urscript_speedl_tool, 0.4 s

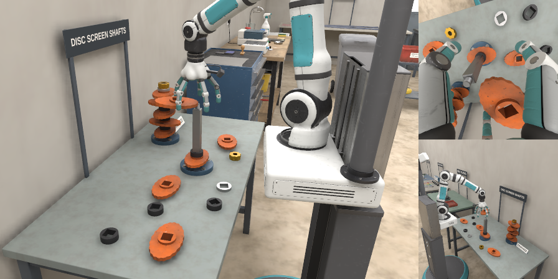R -40 389 1218, 1 100 6, -99 2 -16, 153, tips 0 -83 147, 79 -26 147, 53 67 146, -53 67 146, -79 -25 147. Base. Camera 703, 1 41 91, 100 -2 0

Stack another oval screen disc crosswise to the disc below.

speedl(in_tool([-0.045, -0.124, -0.008, 0.08, 0.12, 0.66]), a=5)
rq_move(33)
set_thumb([0.000, 0.000, 0.000])
set_index([0.000, 0.000, 0.000])
set_middle([-0.009, 0.001, -0.002])
set_ring([0.009, 0.000, -0.003])
set_little([0.000, 0.000, 0.000])
set_base([0.000, 0.000, 0.000])
